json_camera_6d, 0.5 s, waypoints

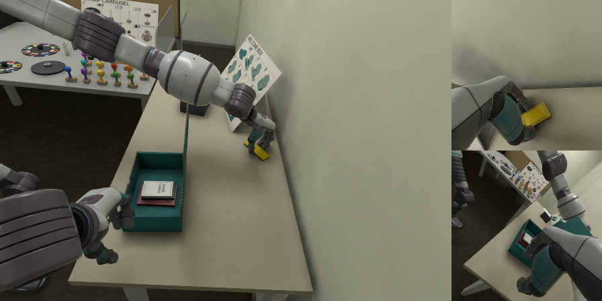R -221 177 497, 6 73 68, -6 -68 73, 50, tips 22 23 153, 29 93 154, 6 93 154. L 126 -13 952, -11 74 66, -80 33 -50, 35, tips 21 -26 153, 30 -81 154, 6 -81 154. Base. Camera 1384, 11 -73 -67
{"right": {"position": [-0.221, 0.177, 0.497], "rotation": [-0.996, 0.086, -0.003, -0.061, -0.679, 0.732], "gripper": 0.050, "thumb": [0.022, 0.023, 0.153], "index": [0.029, 0.093, 0.154], "middle": [0.006, 0.093, 0.154]}, "left": {"position": [0.126, -0.013, 0.952], "rotation": [0.592, 0.583, -0.557, -0.799, 0.333, -0.501], "gripper": 0.035, "thumb": [0.021, -0.026, 0.153], "index": [0.030, -0.081, 0.154], "middle": [0.006, -0.081, 0.154]}, "base": [0.000, 0.000, 0.000]}

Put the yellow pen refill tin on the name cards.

{"right": {"position": [-0.220, 0.177, 0.498], "rotation": [-0.996, 0.085, -0.004, -0.060, -0.679, 0.732], "gripper": 0.050, "thumb": [0.022, 0.023, 0.153], "index": [0.029, 0.093, 0.154], "middle": [0.006, 0.093, 0.154]}, "left": {"position": [0.132, -0.051, 0.920], "rotation": [0.551, 0.603, -0.576, -0.827, 0.307, -0.470], "gripper": 0.020, "thumb": [0.022, -0.042, 0.151], "index": [0.030, -0.073, 0.152], "middle": [0.006, -0.075, 0.152]}, "base": [0.000, 0.000, 0.000]}
